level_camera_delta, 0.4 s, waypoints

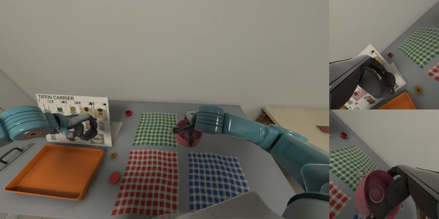R 110 420 296, 0 100 0, 5 0 100, 96, tips 16 -24 117, 22 110 121, 4 109 125. L -329 412 280, 0 100 0, -1 0 -100, 45, tips 15 -16 124, 21 -77 126, 4 -77 125. Base. Head -15 44. Camera 630, 0 70 72, 100 0 0

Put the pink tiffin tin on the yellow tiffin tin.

R500499500t498515505i497479505m501483502 L500500500500500500485t500493499i500504500m500503499 B507523499
